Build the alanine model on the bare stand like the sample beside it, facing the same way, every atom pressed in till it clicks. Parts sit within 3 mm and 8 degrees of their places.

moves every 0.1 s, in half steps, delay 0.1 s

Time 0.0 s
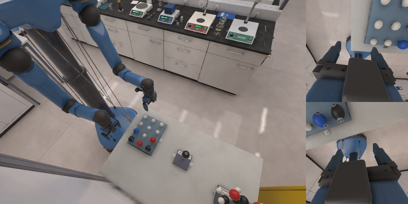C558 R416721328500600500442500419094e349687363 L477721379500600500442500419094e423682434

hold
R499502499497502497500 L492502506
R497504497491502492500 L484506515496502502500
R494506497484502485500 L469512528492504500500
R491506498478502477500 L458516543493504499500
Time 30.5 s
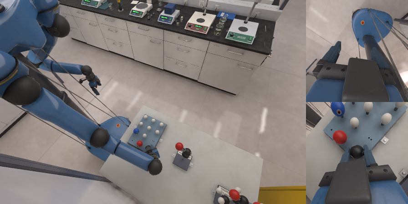C558 R472740307478577560594500535041e416670303 L363739433500600500504500400094e288650431

R500482500
R499470501
R501464499497498500500
R514470488486494498500
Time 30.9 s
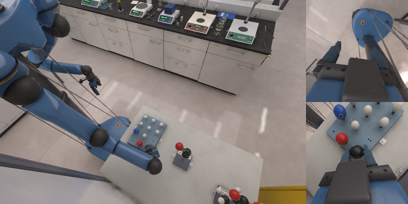C558 R472735306477577559594500535041e414672304 L363739433500600500504500400094e288650431

R526480481472488495500
R536488479459482492500
R542494479451478488500
R543502483448476482500
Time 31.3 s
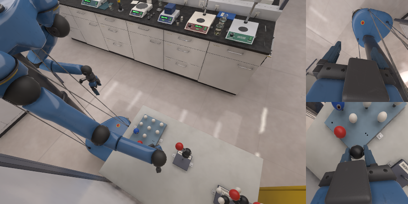C558 R479732302477592532589506546041e417671309 L363738433500600500505500400094e288650431

R542508487445472479500
R535516489442470477500
R531522487445468474500
R526524486448468474500
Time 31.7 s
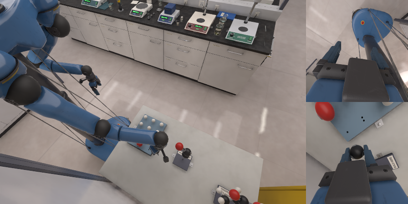C558 R488736299494598483577515562041e413675318 L363739434500600500504500400094e288650431

R525524482449466475500
R523520475449464475500
R523512472449464472500
R523502469449464472500
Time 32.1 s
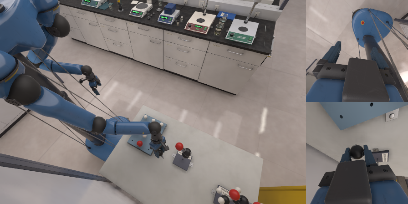C558 R493739293521584449563528572041e403680325 L363739433500600500504500400094e288650431

R523494469451464474500
R524482471451462474500
R527472473452460475500
R532462480455458475500
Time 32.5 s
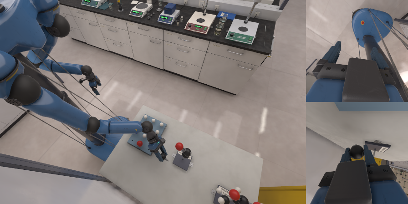C558 R499735288548559435550543575041e392684326 L363739433500600500504500400094e288650431

R532454486455458475500
R532446495452456478500
R533444500454456482500
R531448502461460486500
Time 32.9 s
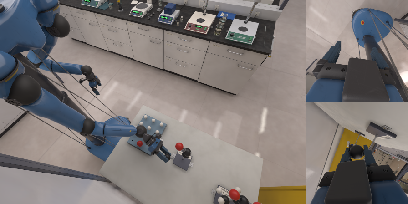C558 R506724287576527441533562571041e385686325 L363739433500600500504500400094e288650431

R528454502468468490500
R527466500479480494500
R525478499489490498500
R518488498
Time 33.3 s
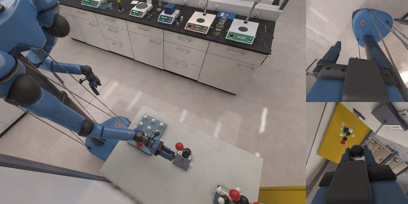C558 R512716287586514451525572564041e385686324 L363739433500600500505500400094e288650431

R510494498
hold
R500498500
hold
hold
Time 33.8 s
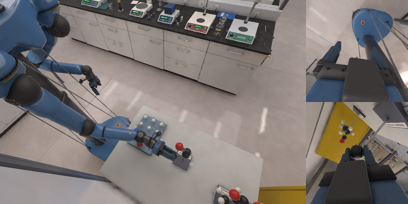C558 R513715287586514451525572564041e386686324 L363739433500600500504500400094e288650431

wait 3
R504498501
R510496501497498500500
R513494501
R514496499
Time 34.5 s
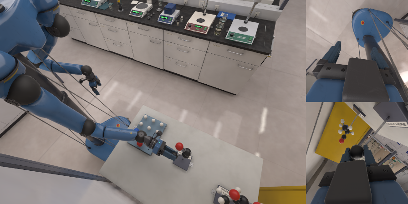C558 R515715287587513452524573564041e388685323 L363739433500600500504500400094e288650431

R516494501
R518492501
R521492501
R527490500
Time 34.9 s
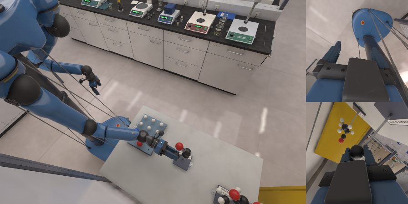C558 R517714287586514451525573564041e390685323 L362739433500600500504500400094e288650431

R533488500
R537486499
hold
hold
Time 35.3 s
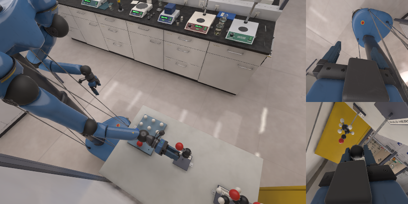C558 R518714287586514451525573564042e392684323 L362738433501600500504500400094e288650431

R533488500
hold
R530488500
R521492501
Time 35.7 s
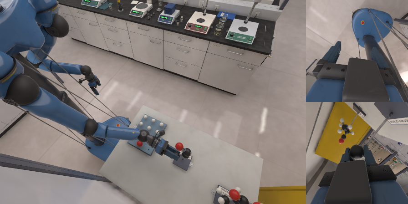C558 R518714287586514451525573564041e392684323 L362738433501600500504500400094e288650431

R511496500
R506498500
R501500501499498499512
hold
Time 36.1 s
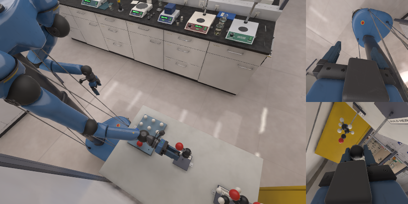C558 R518714287586513451525573564041e391685323 L363738433500600500505500400094e288650431

hold
hold
hold
hold
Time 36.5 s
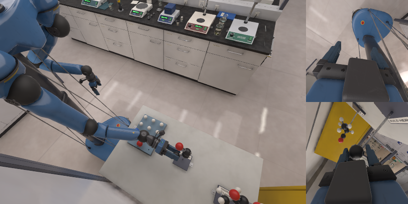C558 R519714287587513452525573564053e391685323 L363739434500600500505500400094e288650431

hold
R493498502
R486496506
R478496512
R472496518
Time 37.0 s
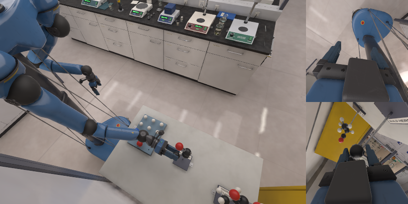C558 R516713288587513452525573564053e388685324 L363739433500600500505500400094e288650431

R463496531500498500500
R455500548
R449506567501500501500
R447510584503502500500
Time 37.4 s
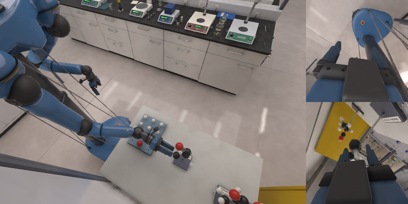C558 R506714298587514452524573564053e377687326 L363739433500600500505500400094e288650431

R443512594508512497500
R437514597515524492500
R429514595521534484500
R421514588525540479486
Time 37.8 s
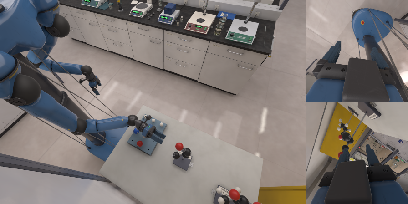C558 R494716317581514443535566566053e373688328 L362739433500600500505500400094e288650431

R414512584526542478500
R408514581526540475500
R404520577526536472500
R405524576526532472500
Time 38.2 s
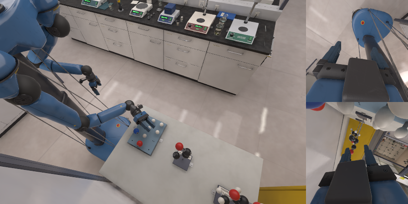C558 R475719335564514424564544563039e377687334 L363739434500600500504500400094e288650431

R409536574529524472500
R419546572531514472500
R441556560532502475500
R464562545529494480500
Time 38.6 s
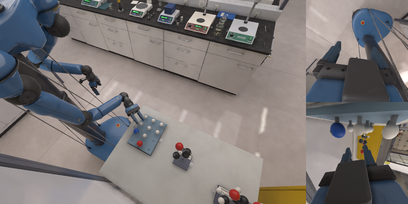C558 R456728351557519420579516559039e378686340 L363739434500600500504500400094e288650431

R485552525524492489500
R500534508515492495500
R506518500508496497500
R506508497
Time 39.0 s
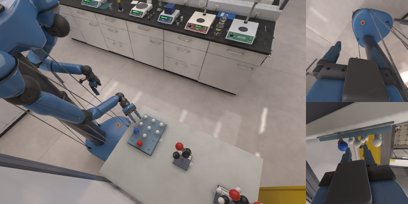C558 R453738356563525426576501565039e377686340 L363739433500600500504500400094e288650431

hold
R501500499
hold
hold
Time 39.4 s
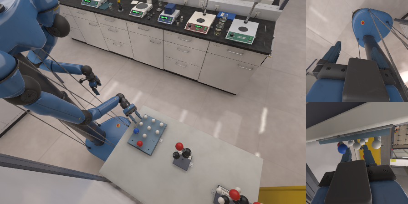C558 R454738355563525426576500565039e377686340 L363739434500600500504500400094e288650431

hold
R511502485
R522506474500498503500
R524508471
R522508474
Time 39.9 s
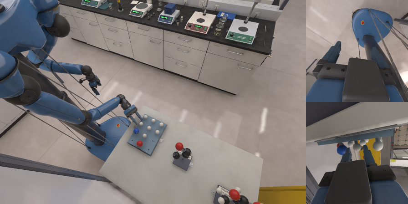C558 R457739352563526427576501565039e377687338 L363739434500600500504500400094e288650431

R518506481
R512504487501500499461
hold
R501500499
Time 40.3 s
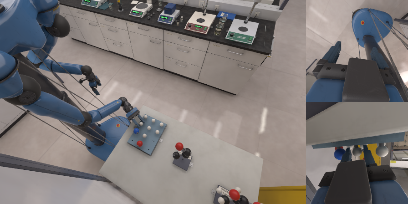C558 R460740348563526427576500565039e377687338 L363739433500600500505500400094e288650431

hold
hold
hold
R500498500
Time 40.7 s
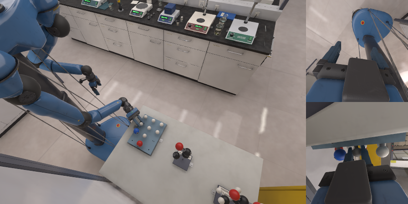C558 R460740348563526427576500565026e377687338 L363739433500600500505500400094e288650431

R500490500
R500482500
R500472500
R499462499
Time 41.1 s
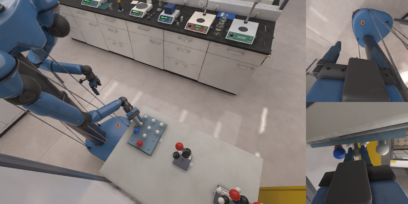C558 R460738348563527427576500565025e376687336 L363739433500600500504500400094e288650431

R504450493504504501500
R511444483513508504500
R523452461529514507500
R536464441543520510500
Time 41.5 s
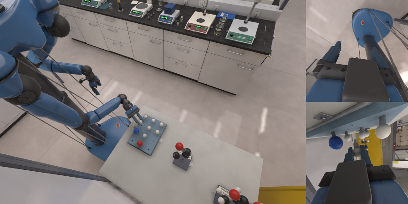C558 R462727345559534427578497562025e373688332 L363739433500600500505500400094e288650431

R545478430553522511500
R552492426560522506500
R554500424562520500500
R557504424565518497500
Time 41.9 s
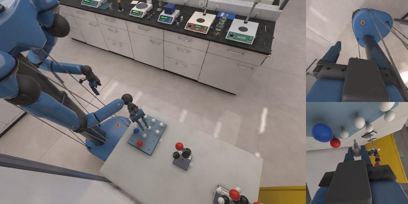C558 R472723329545566439588480543025e374688329 L363739433500600500505500400094e288650431

R558506420565514492500
R558504417563512488500
R556506413563510482500
R556510410563508479500
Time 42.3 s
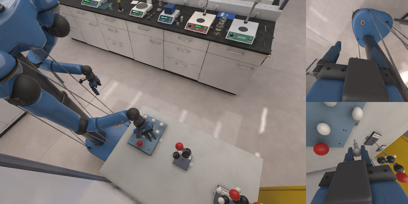C558 R486725309547585477588455515025e380687325 L363739433500600500505500400094e288650431

R552518409563504476500
R552522409563504474500
R549526415561504472500
R548526425560502471500
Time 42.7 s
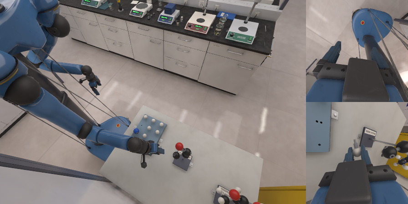C558 R496728291561578510579440490025e389685315 L363739433500600500505500400094e288650431

R549516439556504472500
R549504450551504474500
R549488461547506476500
R551472468542508479500
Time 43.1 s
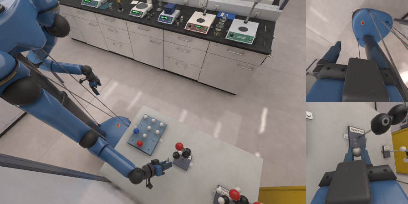C558 R507731278576554536565434462025e401677300 L363738433500600500504500400094e288650431

R540466483529506483500
R524470500517504491500
R512480511508502497500
R505488513
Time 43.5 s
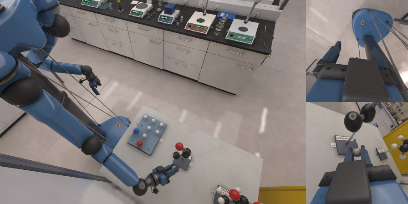C558 R515724275583538542556436447025e407673296 L363738433500600500504500400094e288650431

R500494508
hold
hold
hold
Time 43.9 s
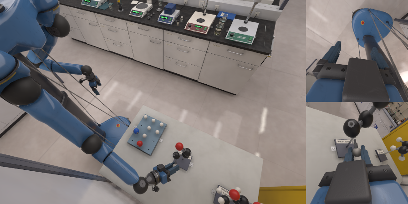C558 R515723276583538542556437447025e406673296 L363739434500600500504500400094e288650431

hold
hold
hold
R500498503
R502496507499498499500
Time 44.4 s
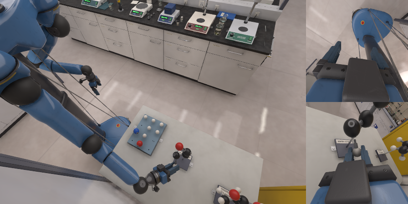C558 R515723276583538542556437447025e406673296 L363739433500600500504500400094e288650431

R502494510
R500494511
R500494511
R502494510
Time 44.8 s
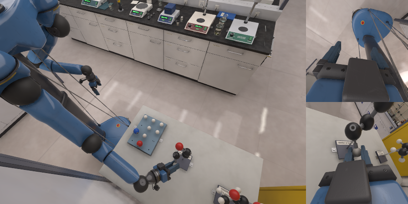C558 R515722278583537542556436447025e405675298 L363739433500600500504500400094e288650431

hold
hold
hold
R502494507
R502490515
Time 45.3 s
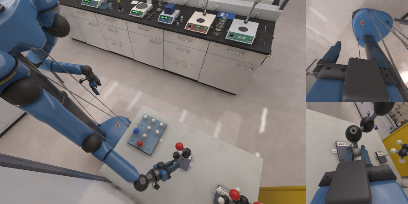C558 R516721279583537542556436447025e405675299 L363739433500600500504500400094e288650431

R504486520
R504482525
R504478528
R504478528
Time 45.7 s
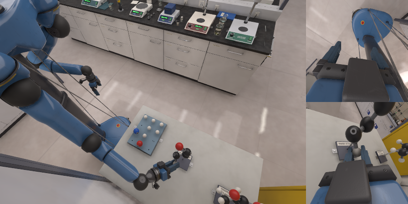C558 R515721279583539541556436447025e403677301 L363738432500600500504500400094e288650431

R504478528
hold
hold
R502486518
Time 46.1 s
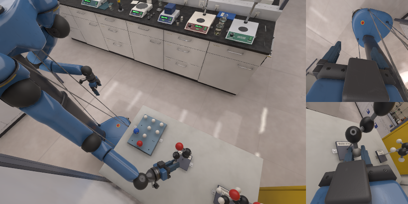C558 R516721279583539540556437446025e403677301 L363738432500600501504501400094e288650431

R502492510
R500496506
R502500504500496497514
R502500504
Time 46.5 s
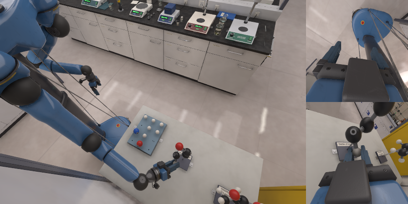C558 R516721279583538541556436447025e405675299 L362738434500600500505500400094e288650431

hold
R502500504500498500500
hold
hold
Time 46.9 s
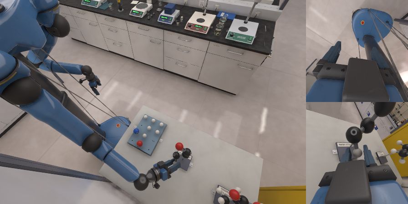C558 R516721280583537542556436447039e405675299 L363739434500600500505500400094e288650431

hold
R494496497
R487494493
R480492489
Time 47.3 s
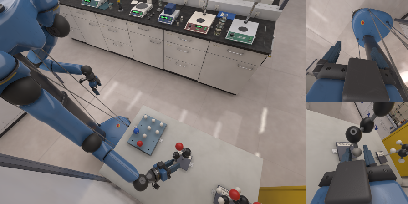C558 R514721279583537542556436447039e404676299 L363739433500600500505500400094e288650431

R473488488499500501500
R457484496498496511500
R444486511495490526500
R438488532489484539500
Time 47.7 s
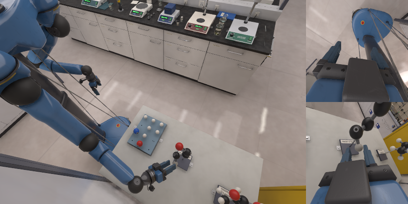C558 R505718278577546544564441450039e398679301 L363739433500600500504500400094e288650431

R437490553482482546500
R445500580479482552500
R454510602481482556500
R466518613484488553500
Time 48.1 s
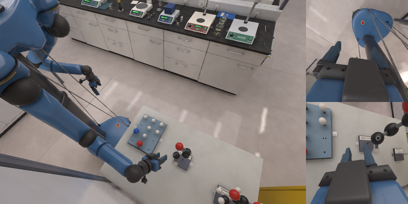C558 R493718294548576544587464467039e396681309 L362739433500600500505500400094e288650431

R475526616486494547500
R479532614489500541500
R482536608490502537500
R485538593491504530500
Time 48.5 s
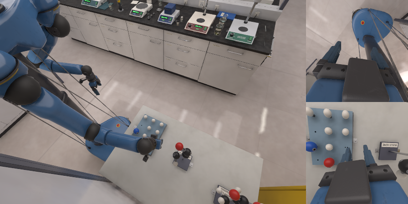C558 R488725319520591536595491470039e400681317 L363739434500600500504500400094e288650431

R489536571492506520500
R492532547495504512500
R497528527
R500518511501500501500
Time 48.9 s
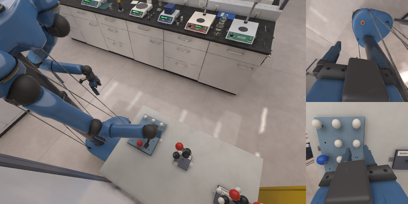C558 R487732330512594532594499467039e401681322 L363739434500600500504500400094e288650431

R500510503
R501502501500500500500
hold
hold
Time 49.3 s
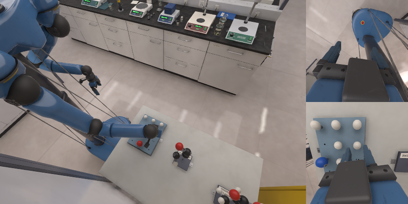C558 R487733331511594532594500467039e401681322 L363739433500600500505500400094e288650431

R500500500
hold
hold
R502514504
R505530510
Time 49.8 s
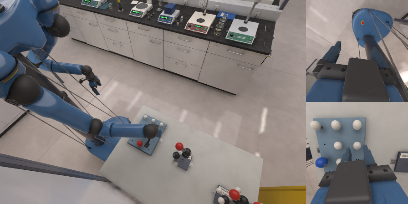C558 R487735331511594532594500467039e401681322 L363739433500600500504500400094e288650431

R505536513
R503532511
R503524508
R503516506500500500461
